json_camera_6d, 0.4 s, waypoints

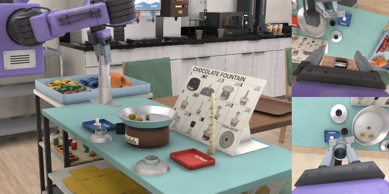R -168 -152 1624, 15 92 37, 72 16 -68, 38. L -93 -324 1718, 0 97 23, -53 -19 83, 94. Base. Camera 537, 0 -97 -23
{"right": {"position": [-0.168, -0.152, 1.624], "rotation": [0.682, -0.366, 0.633, 0.715, 0.155, -0.681], "gripper": 0.038}, "left": {"position": [-0.093, -0.324, 1.718], "rotation": [-0.849, 0.121, -0.514, -0.528, -0.194, 0.827], "gripper": 0.094}, "base": [0.000, 0.000, 0.000]}

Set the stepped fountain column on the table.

{"right": {"position": [-0.197, -0.123, 1.783], "rotation": [0.533, -0.389, 0.752, 0.838, 0.121, -0.532], "gripper": 0.026}, "left": {"position": [-0.093, -0.324, 1.718], "rotation": [-0.849, 0.121, -0.515, -0.529, -0.192, 0.827], "gripper": 0.094}, "base": [0.000, 0.000, 0.000]}
